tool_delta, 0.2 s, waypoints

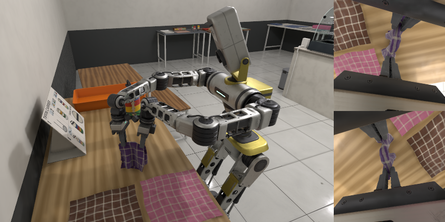R -206 607 809, 7 99 -10, -13 -9 -99, 9. L -117 609 795, -20 98 -7, 13 10 99, 3. Base. Camera 760, 0 48 88, 100 0 0

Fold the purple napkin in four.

R497504500499500501496 L503495501501500502502 B500500500
